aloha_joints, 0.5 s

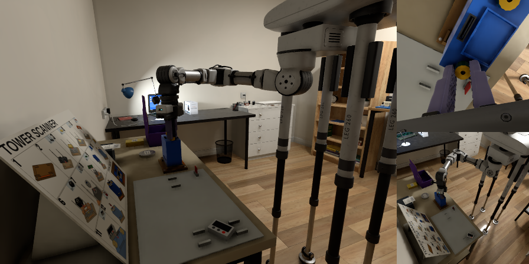R joints 72 94 -88 110 -84 91 -92, 691 -132 961, 0 1 -100, -77 -64 0, 18. Torso joints 667. Base. Camera 862 607 1160, -34 -91 -24, -93 36 -3
[1.249, 1.646, -1.529, 1.913, -1.474, 1.580, -1.601, 0.17, 0.667, 0.000, 0.000, 0.000]

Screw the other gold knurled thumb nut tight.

[1.257, 1.681, -1.551, 1.920, -1.452, 1.539, -0.556, 0.00, 0.666, 0.000, 0.000, 0.000]
